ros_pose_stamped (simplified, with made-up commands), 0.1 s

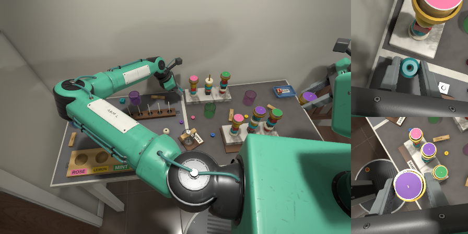R 370 -53 339, 7 49 -87, 99 -13 0, 46. L 616 367 67, 19 -46 -87, -92 -38 0, 28. Base. Camera -59 250 788, 57 13 -81, 15 -99 -4
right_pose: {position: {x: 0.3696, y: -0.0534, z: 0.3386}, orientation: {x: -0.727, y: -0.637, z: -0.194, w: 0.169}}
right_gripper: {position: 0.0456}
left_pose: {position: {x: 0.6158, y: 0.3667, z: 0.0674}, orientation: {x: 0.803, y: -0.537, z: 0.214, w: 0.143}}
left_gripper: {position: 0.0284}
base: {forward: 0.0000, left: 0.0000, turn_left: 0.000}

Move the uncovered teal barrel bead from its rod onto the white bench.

right_pose: {position: {x: 0.3694, y: -0.0535, z: 0.3386}, orientation: {x: -0.727, y: -0.637, z: -0.194, w: 0.169}}
right_gripper: {position: 0.0326}
left_pose: {position: {x: 0.6154, y: 0.3673, z: 0.0441}, orientation: {x: 0.803, y: -0.537, z: 0.215, w: 0.141}}
left_gripper: {position: 0.0164}
base: {forward: 0.0000, left: -0.0001, turn_left: 0.000}
